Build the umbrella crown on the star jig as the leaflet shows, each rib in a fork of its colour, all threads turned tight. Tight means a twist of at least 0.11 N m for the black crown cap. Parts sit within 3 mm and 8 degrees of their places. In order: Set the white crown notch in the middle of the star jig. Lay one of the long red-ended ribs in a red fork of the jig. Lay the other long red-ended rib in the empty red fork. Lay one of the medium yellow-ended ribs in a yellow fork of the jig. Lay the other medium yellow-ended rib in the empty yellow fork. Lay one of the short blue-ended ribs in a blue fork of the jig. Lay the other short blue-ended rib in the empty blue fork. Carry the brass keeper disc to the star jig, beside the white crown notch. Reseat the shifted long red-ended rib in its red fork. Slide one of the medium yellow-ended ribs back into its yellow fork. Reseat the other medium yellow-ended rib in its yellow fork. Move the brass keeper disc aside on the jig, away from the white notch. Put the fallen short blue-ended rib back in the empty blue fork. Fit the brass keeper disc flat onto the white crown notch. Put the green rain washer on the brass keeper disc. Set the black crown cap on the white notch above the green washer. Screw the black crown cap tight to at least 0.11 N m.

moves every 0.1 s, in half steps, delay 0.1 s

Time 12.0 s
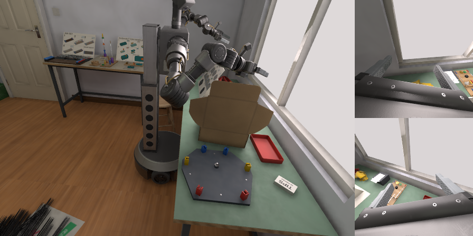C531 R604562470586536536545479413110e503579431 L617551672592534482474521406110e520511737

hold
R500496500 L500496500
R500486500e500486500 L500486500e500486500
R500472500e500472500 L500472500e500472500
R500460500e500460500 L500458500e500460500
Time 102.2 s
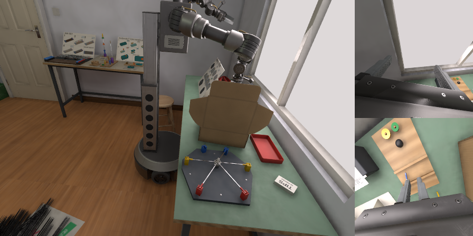C531 R607629539509600500466503406018e589535485 L617514672592534482474521406110e520475737

R446548573502502513500
R463550550500502508500
R482544524
R493532507501500501500
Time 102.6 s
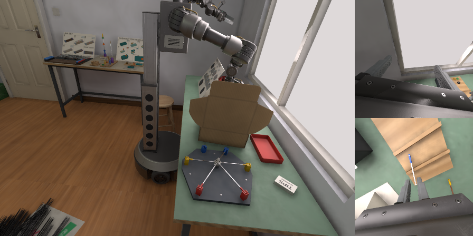C531 R599639550503600500465501406018e590544496 L617514672592534482474521406110e520475737

R499516499
hold
hold
hold
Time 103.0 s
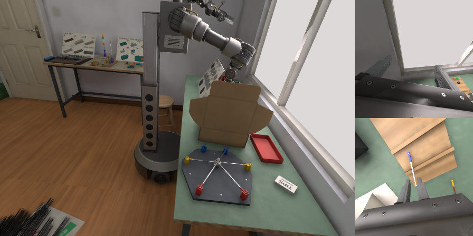C531 R599641550503600501465502406018e589545496 L617514672592534482474521406110e520475737

R501518501
R503538500
R500544500501500499500
R500536500
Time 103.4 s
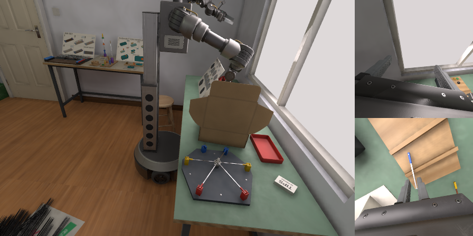C531 R599647550503600501465502406018e588549497 L617514672592534482474521406110e520475737

R500524500
R499514499
hold
R500502500
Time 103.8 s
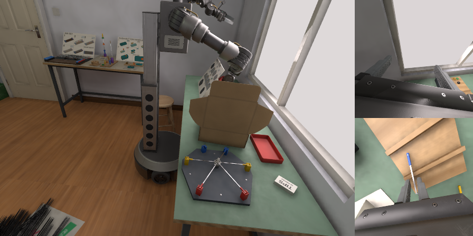C531 R599650550503600501465502406018e587551497 L617514672592534482474521406110e520475737

hold
R500500500500498500482
hold
R500500500500500500500
hold
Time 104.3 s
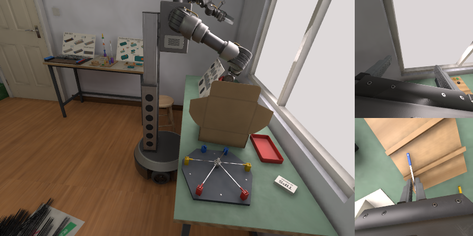C531 R599650550503600501466502406003e587551497 L617514672592534482474521406110e520475737

hold
hold
R499484499
R500468497
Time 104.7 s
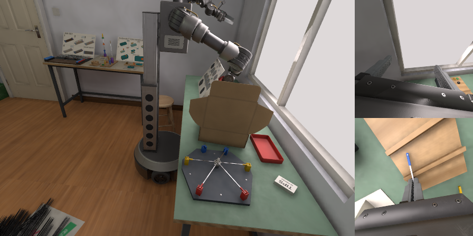C531 R599649550503600501466502406003e587551497 L617514672592534482474521406110e520475737

R507446493500502500500
R518432484501506499500
R536422466504510496500
R554424447506516494500e499436441
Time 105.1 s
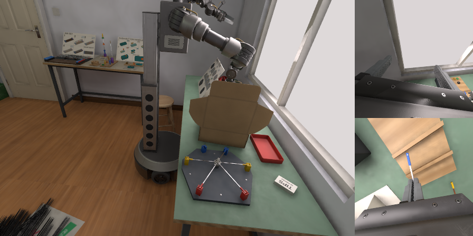C531 R603636547505600502462504408003e589542491 L617514672592534482474520406110e520475737

R567422431506522491500
R568424427506526491500
R565424421507530490500
R564422417507534487500
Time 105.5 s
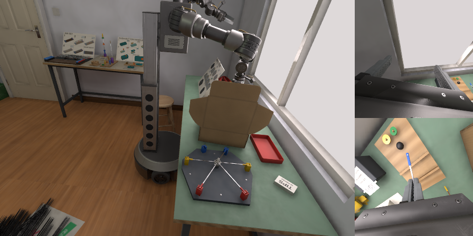C531 R617620532513599505446511417003e586530477 L617514672592534482474521406110e520475737

R558424414507538487500
R557424410507542487500
R552426409510544487500
R547426403511548486500
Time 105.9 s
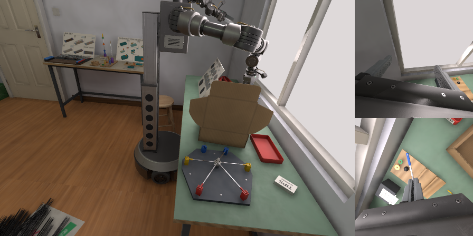C531 R628604513524597506426522437003e578521462 L617514672592534482474521406110e520475737

R541426398511552486500
R537426396513554484500e447468443
R531426393515554484500e443468444
R527428389515556484500
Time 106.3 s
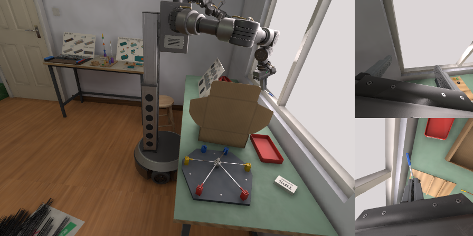C531 R636588492536593504411536472003e566515450 L617514672592534482474521406110e520475737

R520432388517558486500
R513436387518558484500
R504440384520558486500
R497444383521560487500
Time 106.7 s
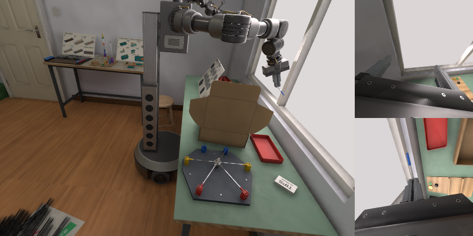C531 R639575468547588499413546516003e553512440 L617514672592534482474521406110e520475737

R488450383522560488500
R481456379522560488500e440492470
R471466377524562490500e440492473
R463476380525564491500e440496475
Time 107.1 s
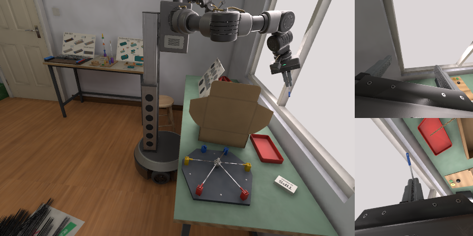C531 R635565443552585492433546559003e541510434 L617514672592534482474521406110e520475737

R453492385525564494500
R446504389527564495500
R436520396530564498500
R429530406530566501500
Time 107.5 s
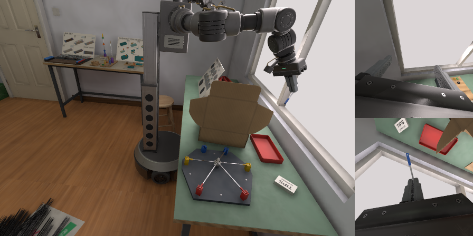C531 R623566419549586485471532590003e530511430 L617514672592534482474521406110e520475737

R422544419530566504500
R417556428531566505500
R413568440531564508500
R409576453530562509500
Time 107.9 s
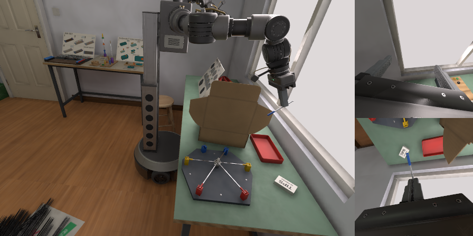C531 R606577404538591484517510598003e521513428 L617514672592534482474521406110e520475737

R408582466530560512500
R405588474530560515500
R408592489530554518500
R407594501529550522500
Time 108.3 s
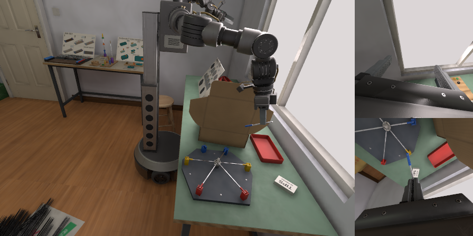C531 R587596398523597491556494583003e517516427 L617514672592534482474521406110e520475737

R405596511529546525500
R407596518527544526500
R411594528527538526500
R413594535527532529500
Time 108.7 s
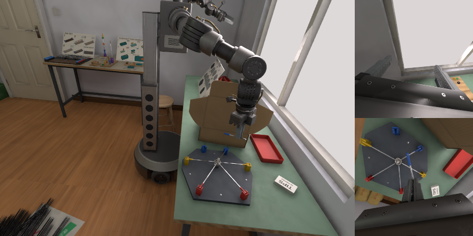C531 R567616402504600507580493559003e519520428 L617514672592534482474521406110e520475737

R420590537526526528500e540538511
R431584534523522525500e544542515
R454570525514514517500
R472562515507508510500
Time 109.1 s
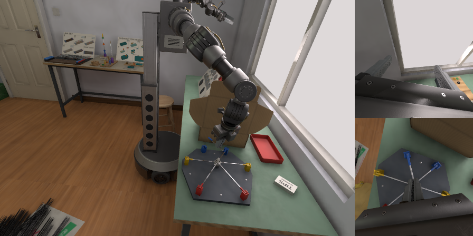C531 R553633409489597523589499545003e527529431 L617514672592534482474521406110e520475737

R489552506504502504500
R496546501
R500534500500500500500
R500524500
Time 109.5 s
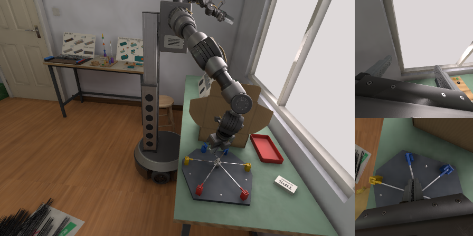C531 R552643409488596525590500544003e532537434 L617514672592534482474521406110e520475737

R500512500
hold
hold
hold
hold
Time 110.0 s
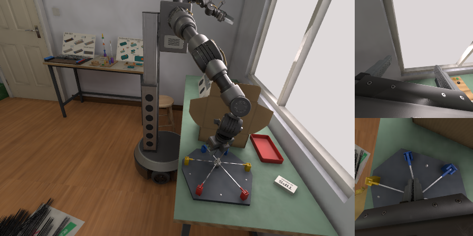C531 R552645409488596525590500543003e532539434 L617514672592534482474521406110e520475737

R501500499
R503502497497500500500
R501506499
R500510500
R500512500
